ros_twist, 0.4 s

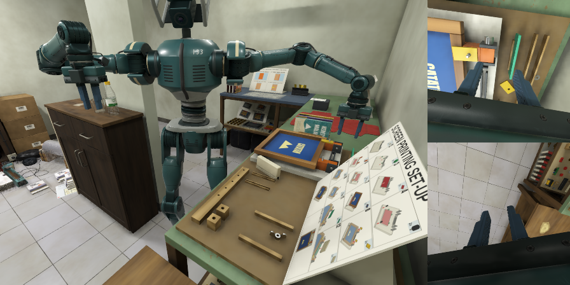R 366 -254 294, 1 0 -100, -1 100 0, 29. L 135 702 128, 0 0 -100, 58 81 0, 51. Base. Camera 967 202 450, -90 -9 -42, -9 100 -1

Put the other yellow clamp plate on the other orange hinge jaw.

right_twist: {linear: {x: 0.000, y: 0.000, z: 0.000}, angular: {x: 0.00, y: 0.00, z: 0.00}}
right_gripper: {position: 0.029}
left_twist: {linear: {x: 0.192, y: -0.028, z: -0.078}, angular: {x: 0.07, y: 0.23, z: 1.28}}
left_gripper: {position: 0.043}
cmd_vel: {linear: {x: -0.001, y: 0.000}, angular: {z: 0.000}}
